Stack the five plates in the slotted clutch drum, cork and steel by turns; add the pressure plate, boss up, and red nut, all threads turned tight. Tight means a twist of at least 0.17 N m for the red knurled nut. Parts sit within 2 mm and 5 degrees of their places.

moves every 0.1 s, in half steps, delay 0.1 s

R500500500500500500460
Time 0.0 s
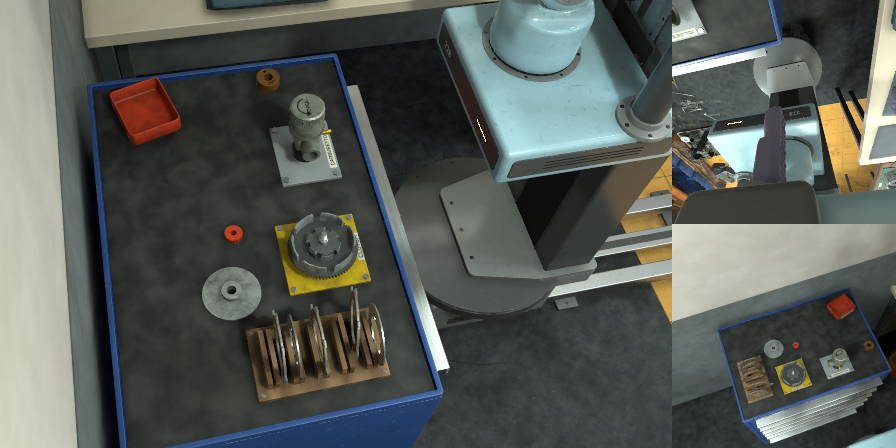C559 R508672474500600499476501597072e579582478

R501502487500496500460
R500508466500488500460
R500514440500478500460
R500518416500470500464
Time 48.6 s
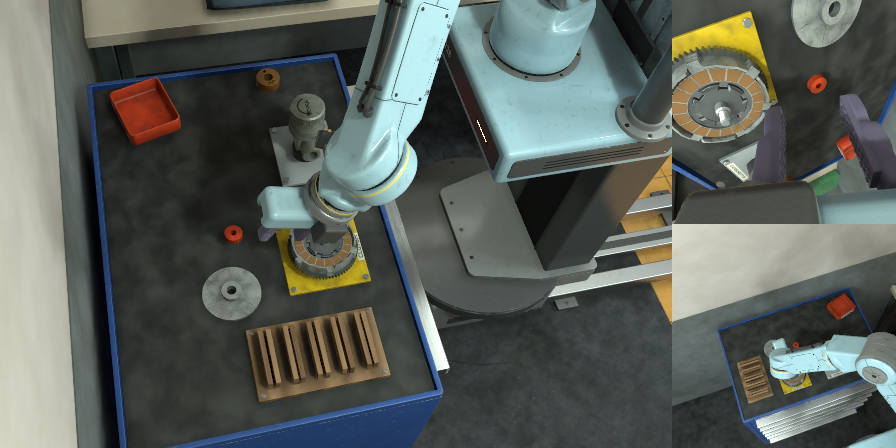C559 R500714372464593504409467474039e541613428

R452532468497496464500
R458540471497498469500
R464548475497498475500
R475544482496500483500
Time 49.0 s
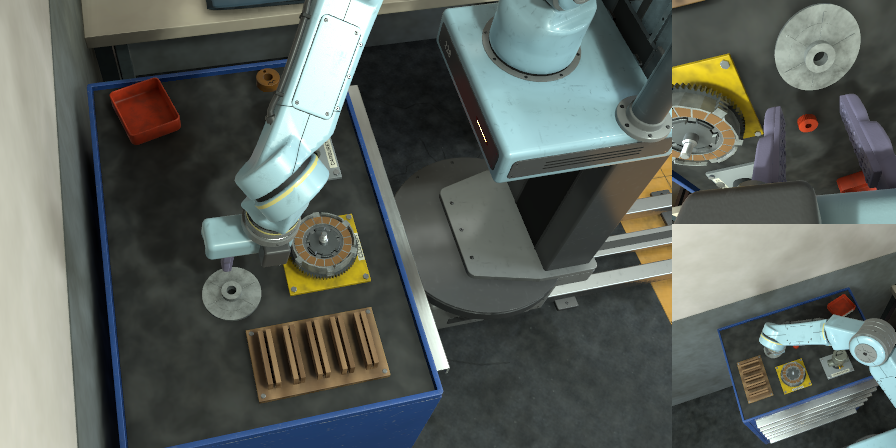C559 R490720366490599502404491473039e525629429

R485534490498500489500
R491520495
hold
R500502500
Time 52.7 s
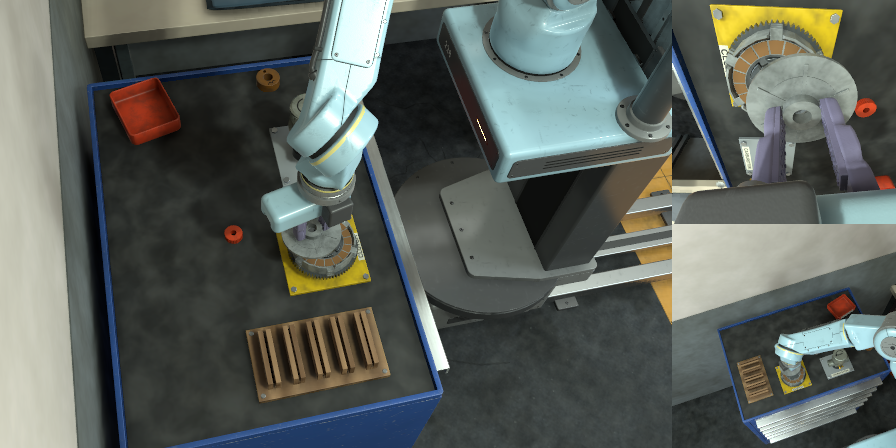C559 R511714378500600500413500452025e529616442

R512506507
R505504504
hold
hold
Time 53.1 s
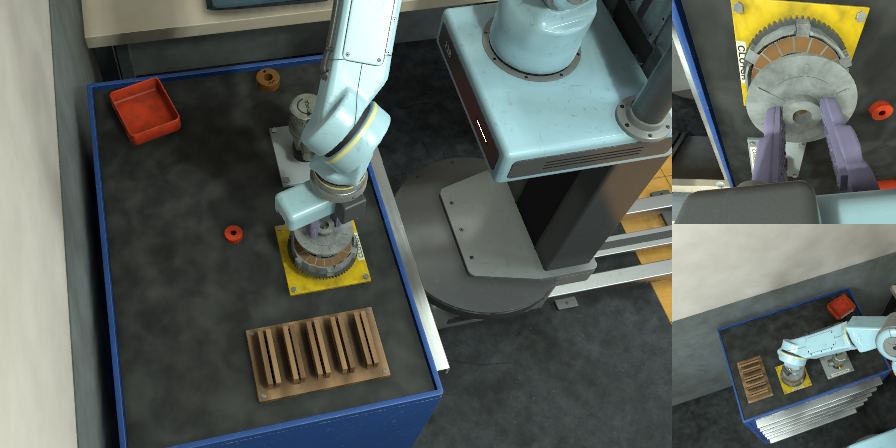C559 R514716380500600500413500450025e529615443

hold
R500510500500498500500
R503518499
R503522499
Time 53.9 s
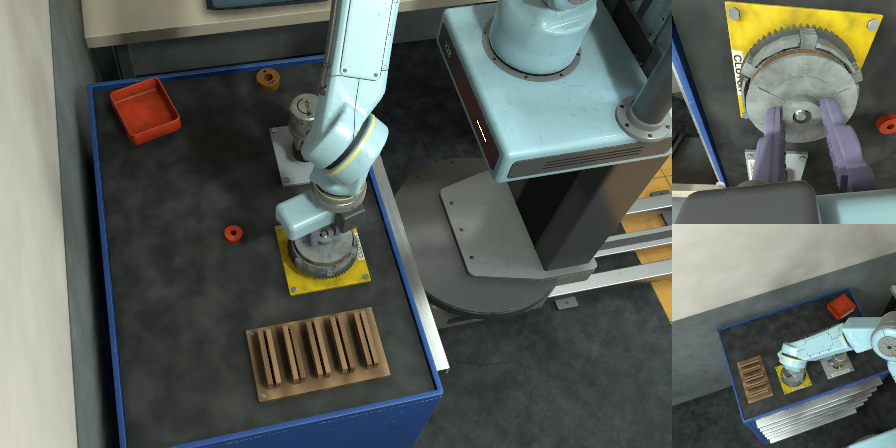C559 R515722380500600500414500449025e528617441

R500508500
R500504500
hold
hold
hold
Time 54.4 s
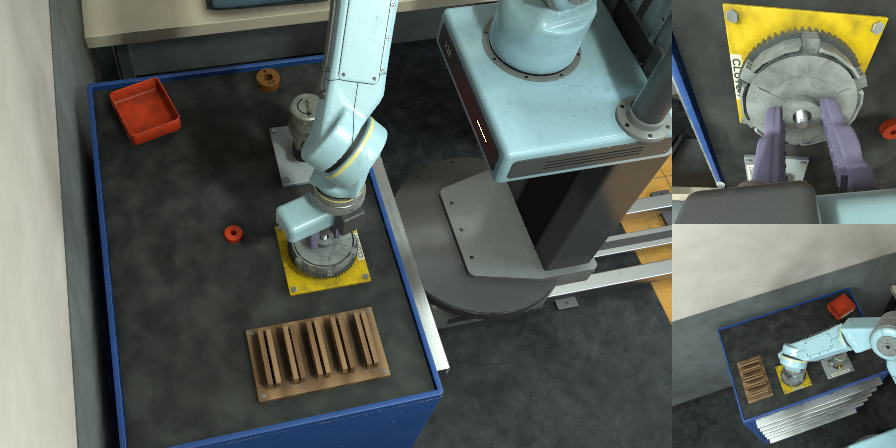C559 R515723380501600500414500449025e527618440

R500500500500500500512
hold
hold
hold
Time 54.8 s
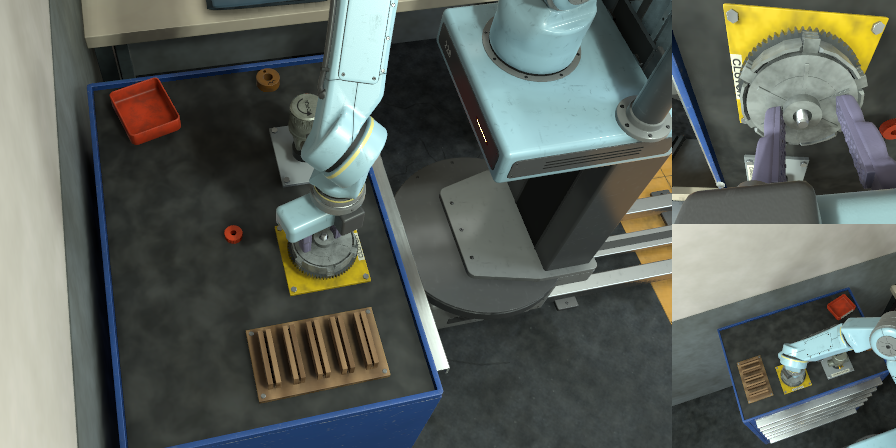C559 R515723380501600500414500449038e527618440

R500494500
R504484501
R497472503
R483464506
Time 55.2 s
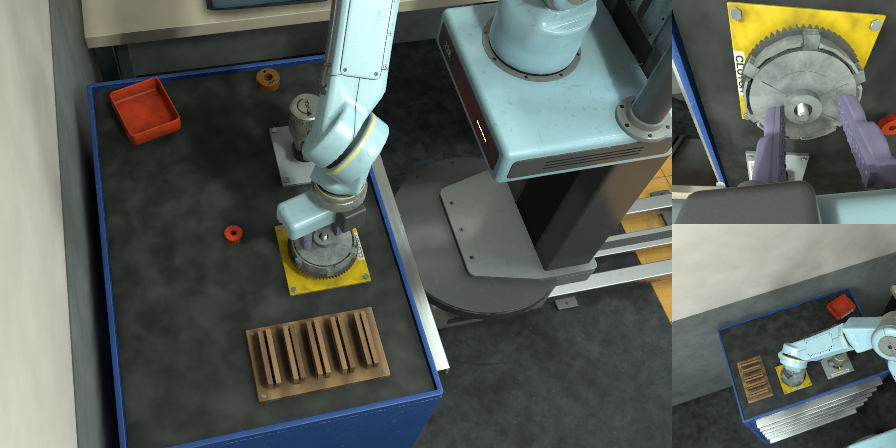C559 R515721380500600500414500449038e528617441

R456466509
R428478513
R412496515
R412512517501500503500
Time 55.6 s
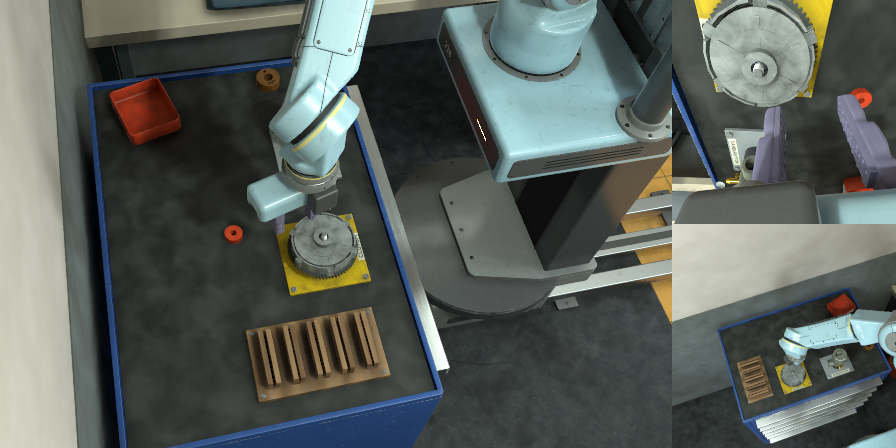C559 R503715382501600499414500449038e526616445

R420526514
R435540511
R456546509
R473544504
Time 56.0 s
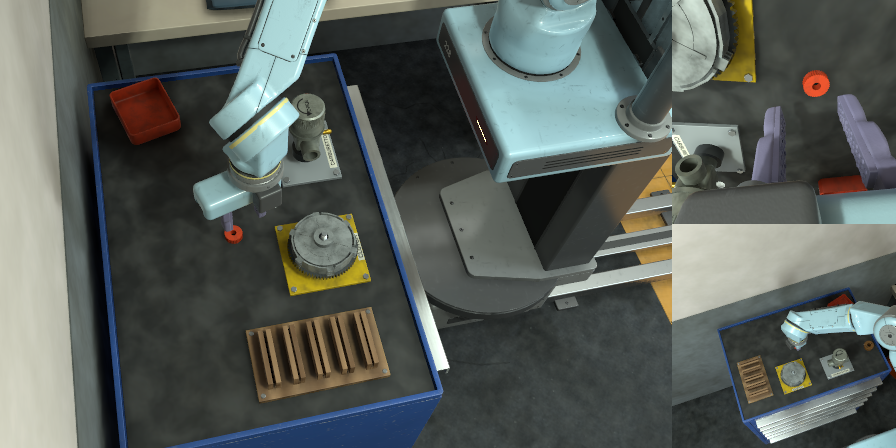C559 R487721385500600500414500449038e519624446

R484536502500500500500
R490528503
R496516500
R498508499
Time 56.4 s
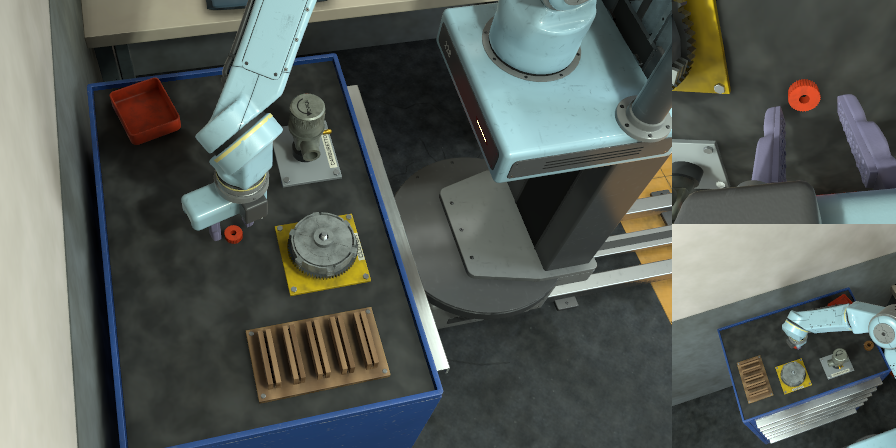C559 R484728386500600500414500449038e515631445

hold
hold
hold
R501508503
R501516503
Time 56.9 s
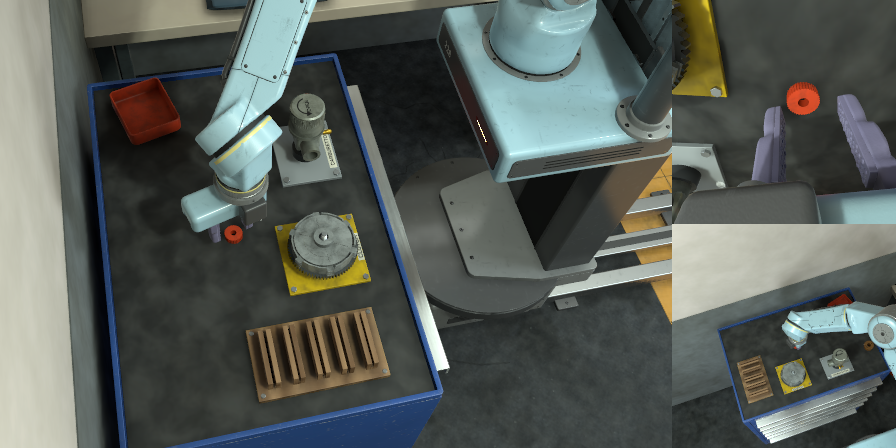C559 R484729385500600500414500449038e515631445

R499518502
R498514499
R496512499
R497508497
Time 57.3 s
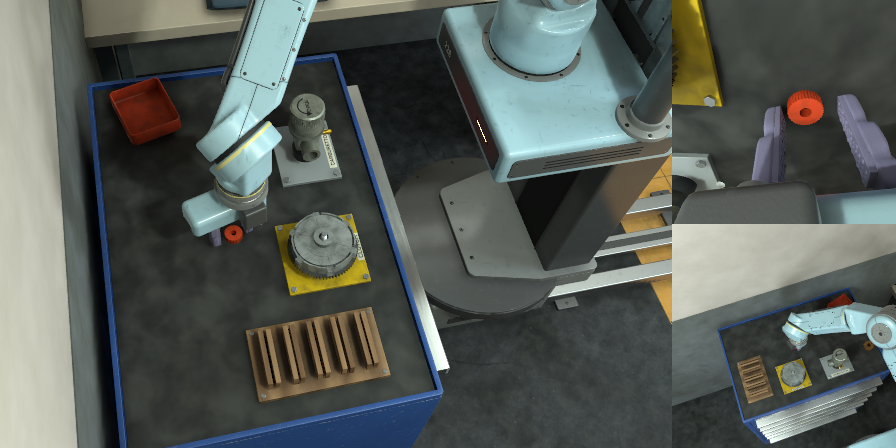C559 R484733386500600500414500449038e514633444

hold
R500500500
hold
hold
R500500500500502500462
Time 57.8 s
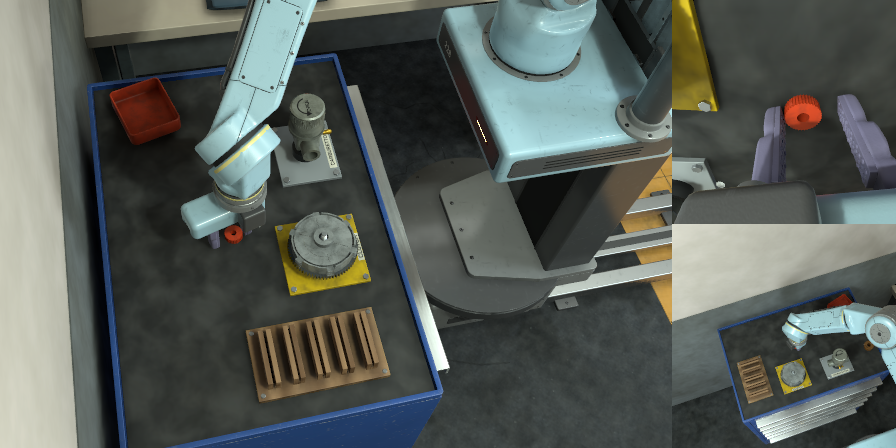C559 R483733385500600500414500449038e514634444

hold
hold
hold
hold
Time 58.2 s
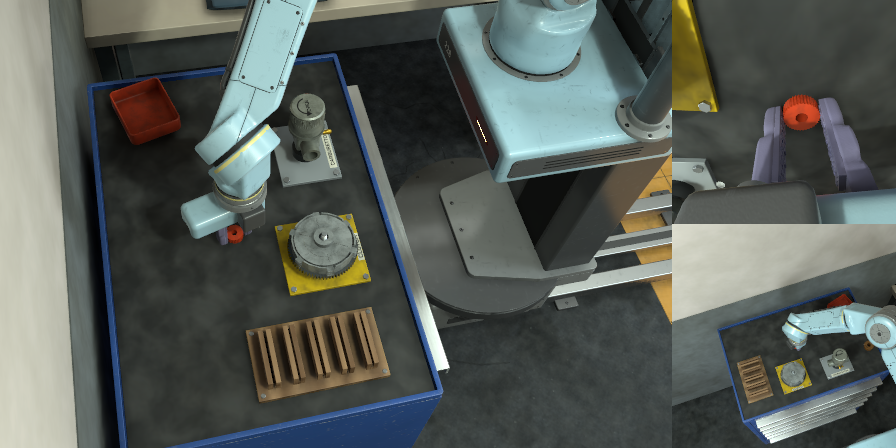C559 R483733385500600500413500450025e514634444

hold
R500496500
R502480501500498500500
R504458500500496500500
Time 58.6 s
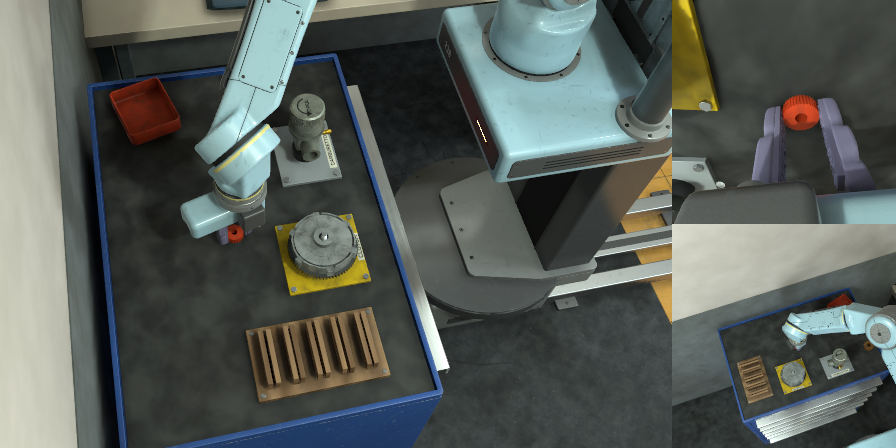C559 R483733385500600500414500450024e514634444

R516434498500492500500e517462517
R532420495500486500500
R559430491500476500500
R580454486501468498500
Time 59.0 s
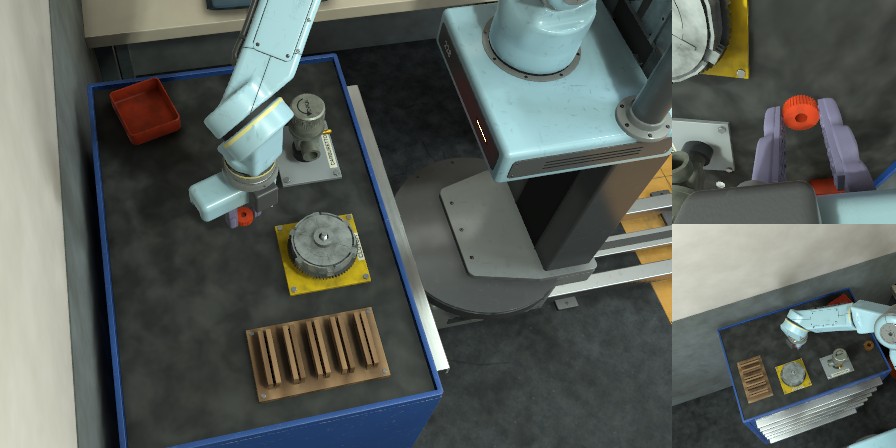C559 R489718385499600500418499442024e518626447

R585482486501468498500
R580498488500472500500
R569506488500476500500
R556510489500480500500
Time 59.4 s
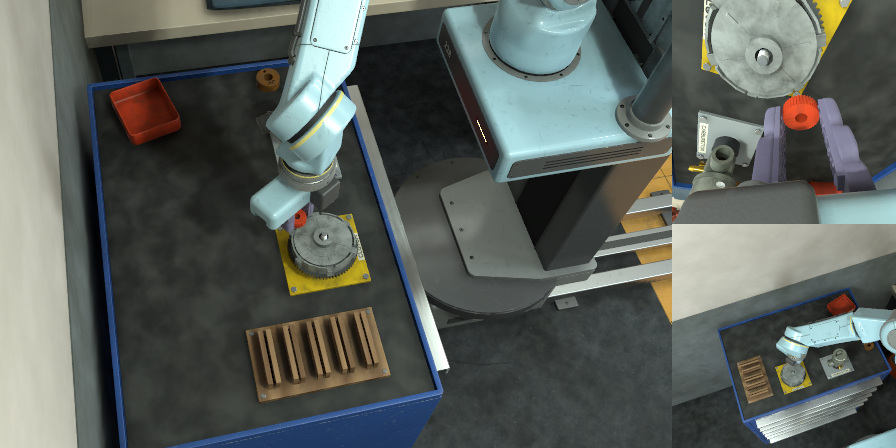C559 R506715382500600500433500425024e524617447

R537512493500488500500
R523512496500494500500
R511506498
hold
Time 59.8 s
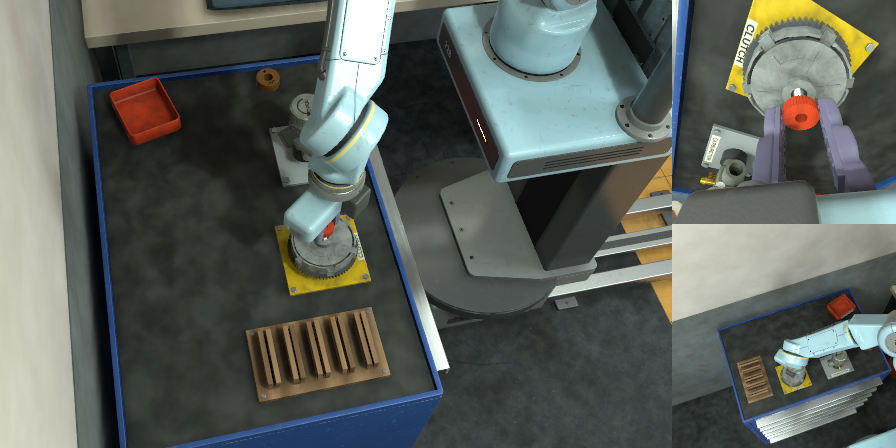C559 R514717381500600500440500420024e527616445

hold
R498504499499498497500
R496510500
R496512500
R498510499
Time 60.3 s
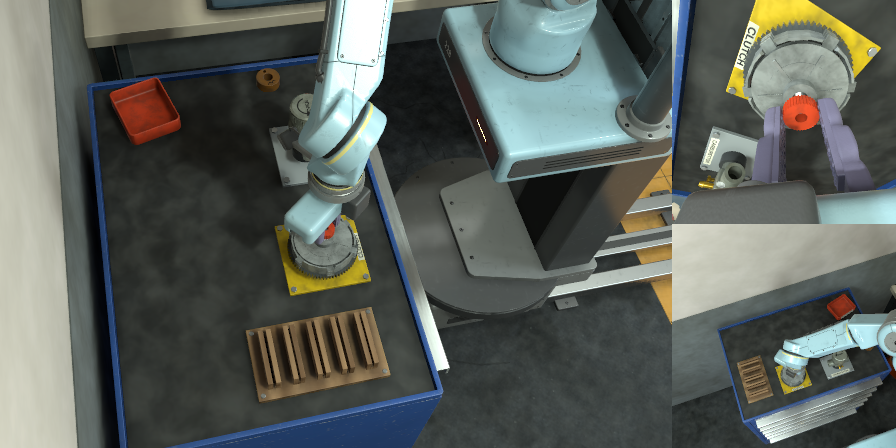C559 R514718381501600500441500420024e526617445

R501506498
R500506500
hold
hold
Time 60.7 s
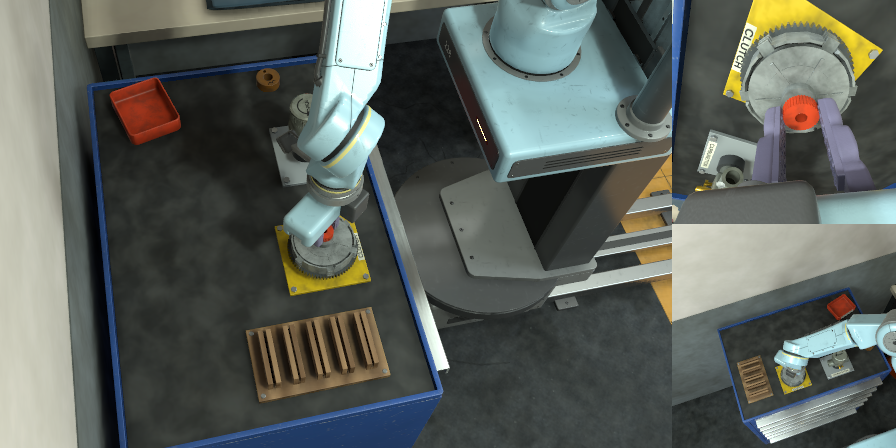C559 R514719381501600499441500420024e525618444

hold
R501500498500520500505
R501500496501544498500
R503500493501572498500
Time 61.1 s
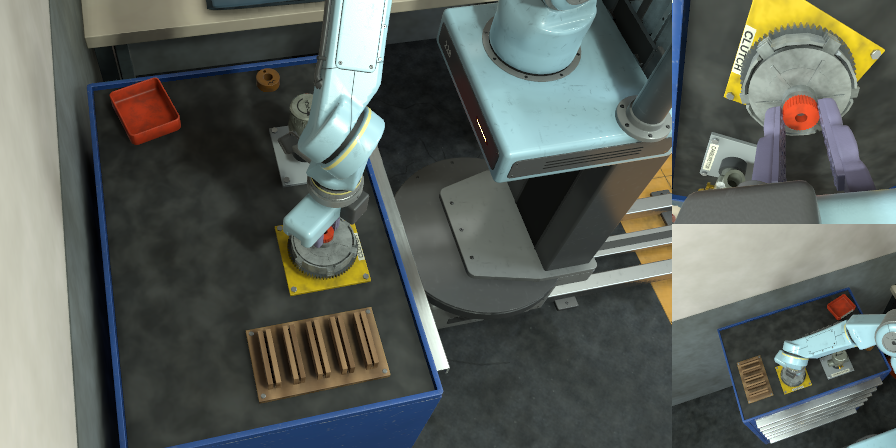C559 R514720381501600500436500423024e526618443

R504500491500596500500e519490479
R502500488502608501500
R501500487503612499500
R498500489500612500500
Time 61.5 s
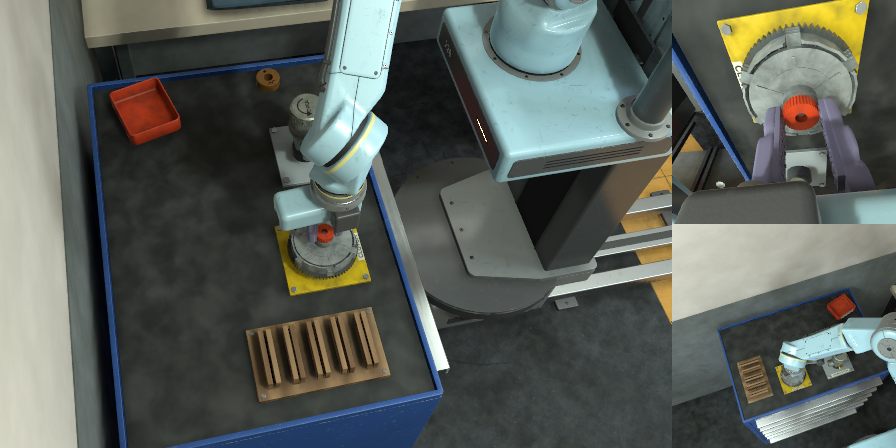C559 R515720379501600500402501479024e530616439

R496500488500612500500
R493500491503614499500
R491500490503614499500
R488500493500614500500
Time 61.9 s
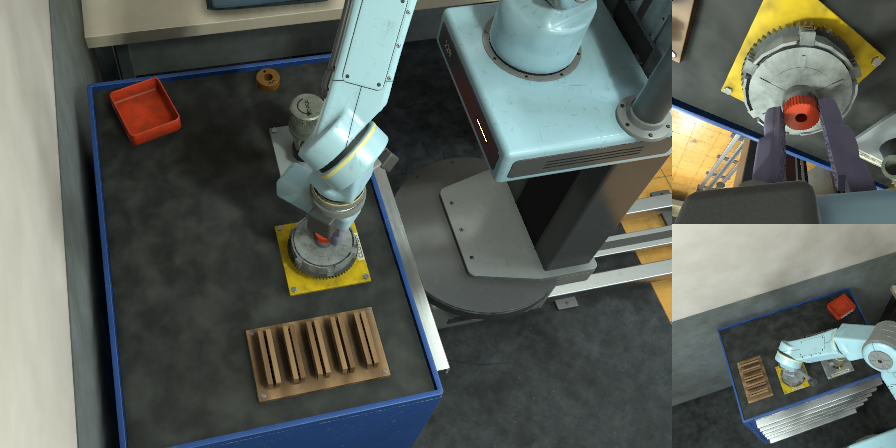C559 R514720376501600500420501560024e536614433

R487500495500612500500
R486502499502614501500
R487502501502614501500
R488500504502612501500e521500480
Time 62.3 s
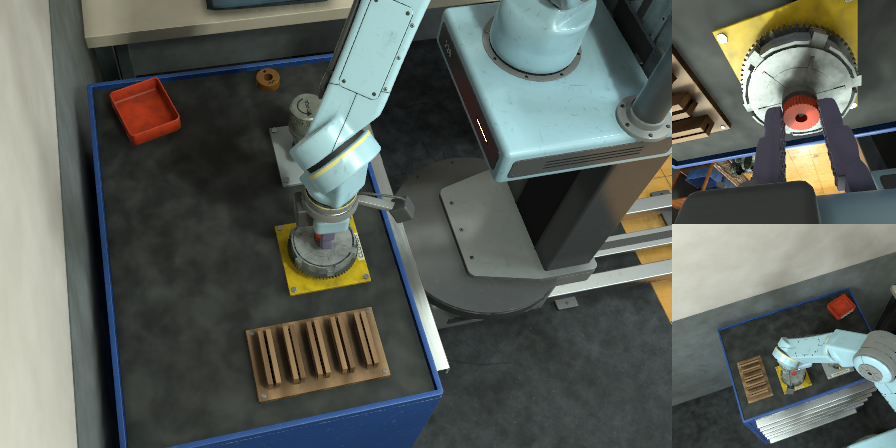C559 R512720375501600499494501600024e542613426

R487500506502612501500e521502480
R490502509501612498500e526502478
R492500510501612498500e528500477
R493500512503614499500e529500475
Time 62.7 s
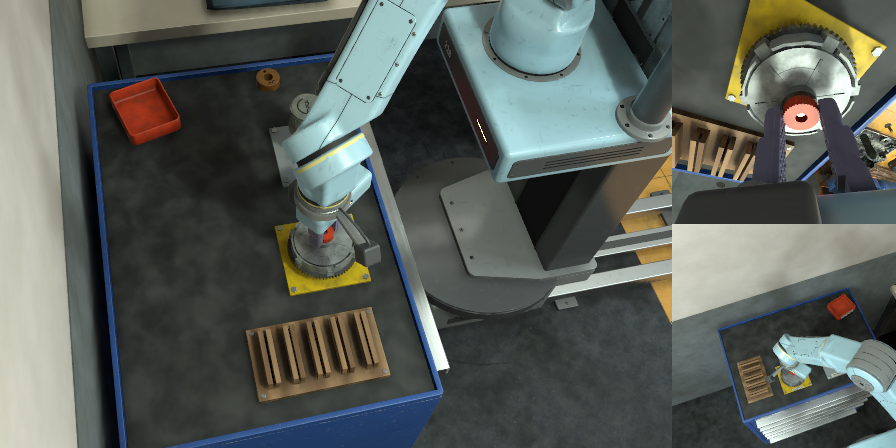C559 R510720376501600499571500570024e547613422

R495500513502614501500
R499500514502614501500
R501500513502612501500
R504500512503612499500
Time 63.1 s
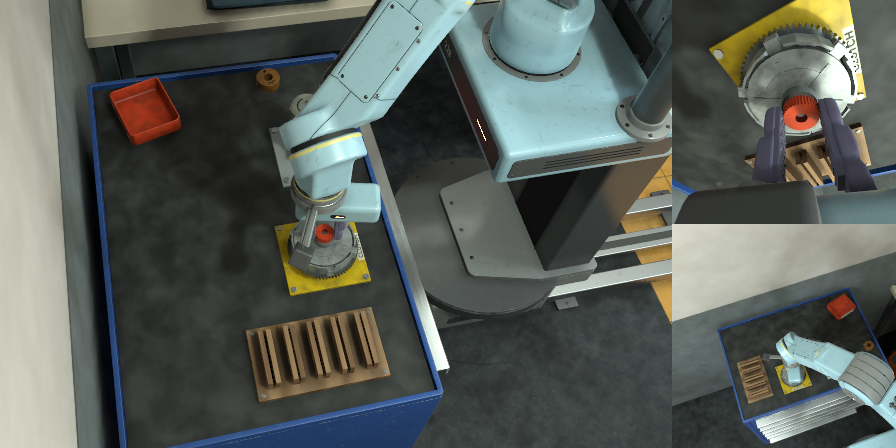C559 R509720378501600499600499490024e554614416

R506500511500614500500
R507500509500614500500
R510500508502612501500
R509500505502592501500
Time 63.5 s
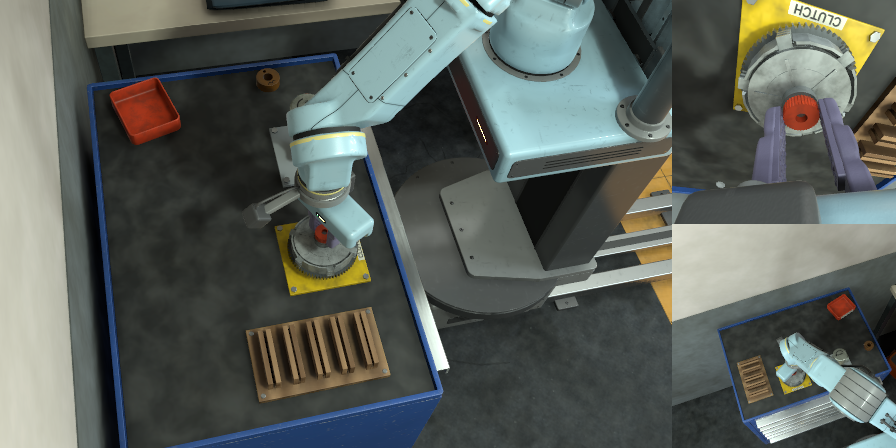C559 R510720381501600499557499418024e563615410

R507502505502572501500e553532452
R503500503502544501500e551536451
R502500501502518501500
R499500502
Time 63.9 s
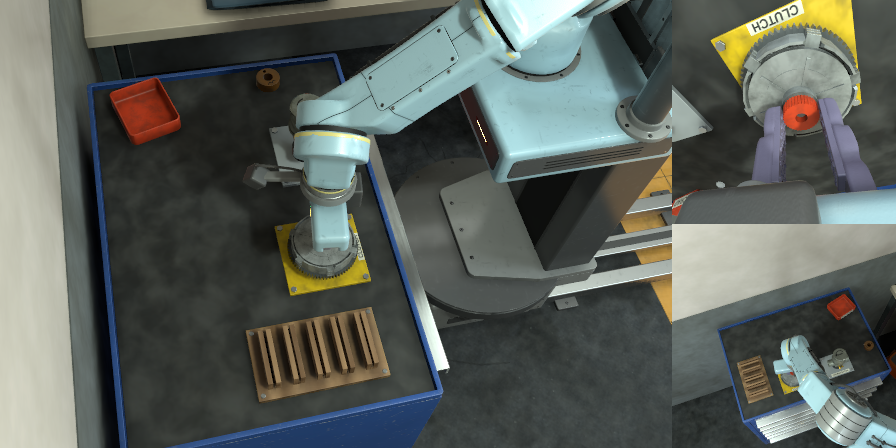C559 R512720381501600499506499400024e573620401

hold
R499500502500500500510
R499500504500488500509e504504495
R496502505500468500500e505510491
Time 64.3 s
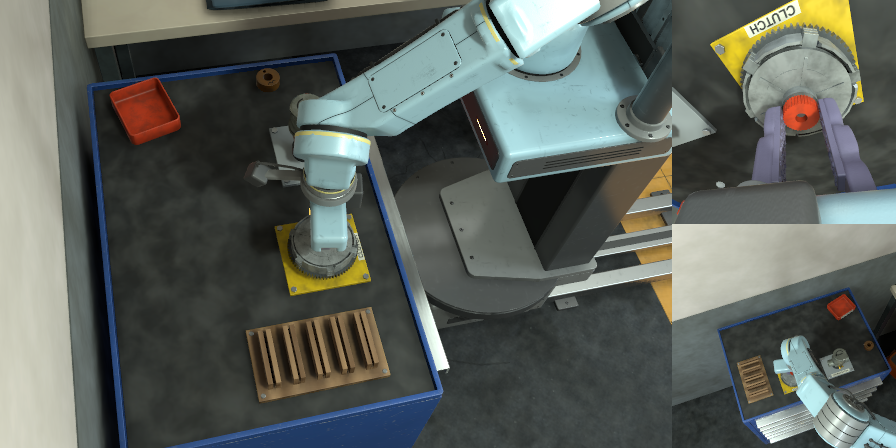C559 R512720381501600499504499400026e573621401

R495502502500446500500e500510494
R489502500500428500500
R488500498500418500500
R488500491500406500500
